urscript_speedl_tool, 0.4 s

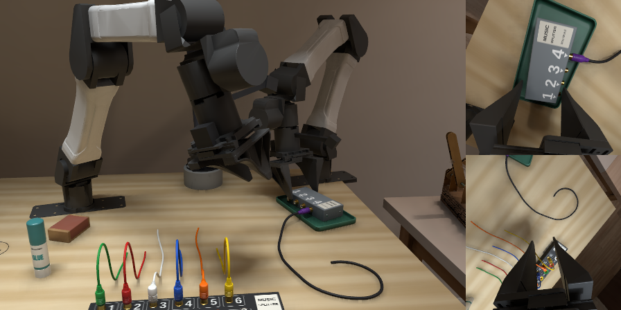R 38 215 601, 33 94 0, 80 -28 -53, 34. L 157 350 861, 10 98 -15, -86 0 -51, 70. Camera 385, 0 30 96, 100 0 0

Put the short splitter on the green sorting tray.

speedl(in_tool([0.000, 0.000, 0.000, 0.00, 0.00, 0.00]), a=5) # right
rq_move(141) # right
speedl(in_tool([0.001, -0.005, -0.019, 0.03, 0.01, 0.01]), a=5) # left
rq_move(2) # left
